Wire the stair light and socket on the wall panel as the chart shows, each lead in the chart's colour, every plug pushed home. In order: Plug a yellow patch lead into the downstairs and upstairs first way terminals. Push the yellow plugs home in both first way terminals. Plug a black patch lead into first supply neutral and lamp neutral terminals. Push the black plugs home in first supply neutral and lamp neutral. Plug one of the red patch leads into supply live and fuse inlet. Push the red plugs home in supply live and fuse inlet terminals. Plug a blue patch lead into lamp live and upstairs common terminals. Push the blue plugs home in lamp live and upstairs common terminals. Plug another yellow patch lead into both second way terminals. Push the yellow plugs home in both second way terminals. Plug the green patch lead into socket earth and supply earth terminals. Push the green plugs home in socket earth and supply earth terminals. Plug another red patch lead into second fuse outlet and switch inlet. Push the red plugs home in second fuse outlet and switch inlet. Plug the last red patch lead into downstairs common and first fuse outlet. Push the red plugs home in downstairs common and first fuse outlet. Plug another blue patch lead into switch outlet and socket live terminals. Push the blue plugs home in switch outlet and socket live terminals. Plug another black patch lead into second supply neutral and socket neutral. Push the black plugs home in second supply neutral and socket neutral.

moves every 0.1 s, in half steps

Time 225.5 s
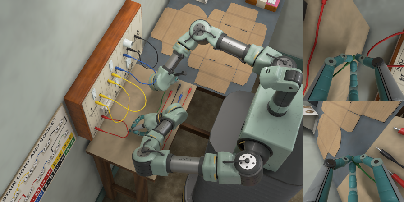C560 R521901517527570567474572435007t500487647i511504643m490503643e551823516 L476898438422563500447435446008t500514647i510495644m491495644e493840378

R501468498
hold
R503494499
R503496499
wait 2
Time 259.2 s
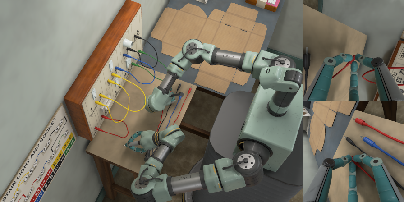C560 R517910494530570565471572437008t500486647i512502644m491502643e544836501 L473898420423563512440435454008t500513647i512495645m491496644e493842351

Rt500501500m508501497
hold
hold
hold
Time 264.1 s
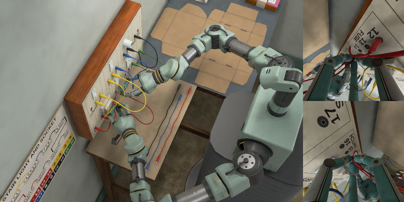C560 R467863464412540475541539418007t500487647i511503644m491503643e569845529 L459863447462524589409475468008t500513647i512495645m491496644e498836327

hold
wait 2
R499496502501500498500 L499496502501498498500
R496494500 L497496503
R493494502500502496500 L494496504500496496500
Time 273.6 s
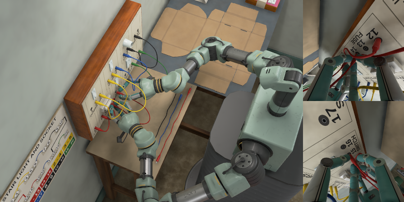C560 R465864464405530493521548415021t500482647i516510646m484509646e566857520 L458864449442518580419471448010t500515645i511494645m490495644e500848332

Lt500503501i503498502m497498502
Lt500501501
hold
hold
Rt500505500i496497500m504497500 Lt500497499i497502499m503502499
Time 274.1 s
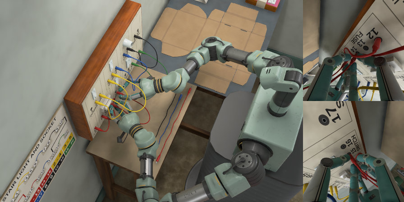C560 R465863464405530493521548415021t500482647i516510646m484509646e566857520 L458864449442518580419472448016t500518647i513492646m487493646e500848332

R504496501 Lt500491496i488507494m511507494
Rt500505500i496497500m504497500 Lt500484492i480512487m520512487
Rt500501500i496497500m504497500 Lt500483491i479512485m520512486
Ri495497500m504498500
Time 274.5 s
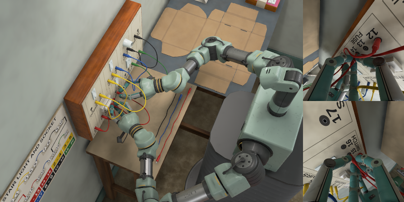C560 R465863464405530493521548415011t500486647i512507647m488506647e567857521 L458864449442518580420471448006t500514645i509495645m491496644e500848332

Rt500501499i499499499m501500499 Lm520511486
Rt500513494i486492491m514492491 Lt500484491i480512485
Rt500522488i475486481m525486481 Lt500481489i477513482m523513483
Rt500527483i468482473m531483474 Lt500480488i475514481m524513481
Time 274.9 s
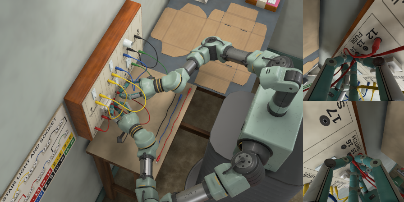C560 R465863464405530494521548415007t500489646i511505646m490505646e567857521 L458864449442518580420471448006t500513645i509495645m492496644e500848332

Rt500522486i472485478m527485478 Lt500479487i474515479m526514479
Rt500523485i471484476m529484476 Lt500478487i473516478m526515478
Rt500524485i469483475m530483475
hold
hold
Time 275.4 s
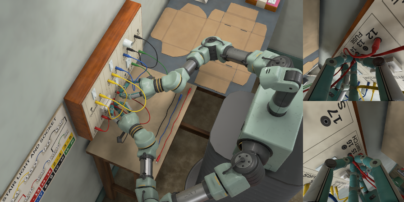C560 R465863465405530494520548415005t500490645i510505646m491505646e567857521 L458864449442518579420471448005t500513645i509495644m492496644e500848332

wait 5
R503498499 L504498501
R500498500 L501498503
R495498502 L497498503
R491498505 L491498505
R486498509 L486498508
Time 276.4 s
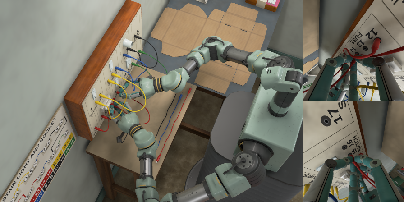C560 R464863465405530493521548415005t500491645i510506646m491505646e566856521 L457863449442518580419472448005t500512644i509495644m492495644e500848332

R481498510 L481498510
R480500512 L479498509
R480500512 L477498510
hold
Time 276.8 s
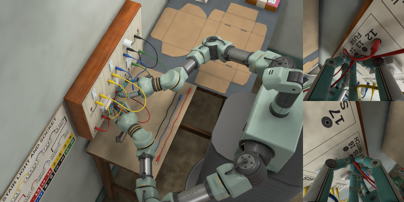C560 R463863466405530493521548415004t500492644i510506646m490505646e566855521 L456863449443518580419472448005t500510643i508492645m492493644e499848333

hold
hold
Rt500515489 L487498506
hold
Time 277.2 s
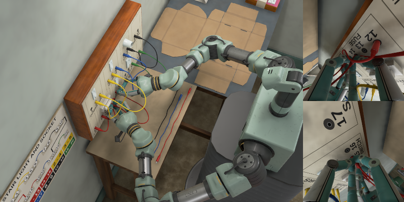C560 R462863466405530493521548415000t500498642i509501645m490500645e566855521 L456864450443518580419472448005t500509642i508492645m492493644e499847334

Rt500515490i471487476m529488477 Lt500483490i474518477
Rt500508494i478491484m522491484 L491498505t500488494i480515484m519514485
R496502499t500495501i493500495m506500496 L494498504t500499500i495506495m505505496
R497502497t500485505i505507501m495507502 L497498503t500508504i506500501m494499502
R500502496t500485505i507507502m493508502 L499498502t500509504i507499501m492499502
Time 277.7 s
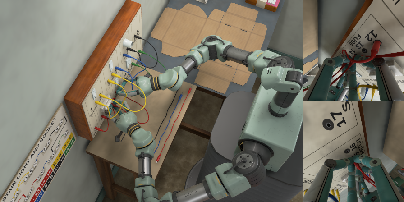C560 R461863466405530493521548415007t500490644i511503644m487501645e566855521 L455864450442518580419472448011t500513645i511492645m489492645e499848333

R504500495i506508503 L502496501t500509504i507499502m492499502
R508496497t500493503i504505502m497507501 L507496498t500508503i504499501
R512496496t500494503i501502501m500503501 L510496495t500507503i501500500m499499500
R519496495t500494502 L516496491t500507503e500496494
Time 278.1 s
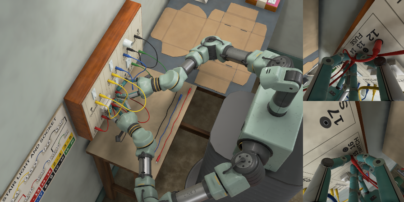C560 R463863465405530493521548415021t500483647i516509647m484509647e566856520 L457864450443518580419472448021t500518647i516491646m484491647e499848333

R525496491t500495502m501500500 L522494487m501500500
R526496489t500499500 L523496490
R521496491t500502499 L517496494t500499499
Lt500497499
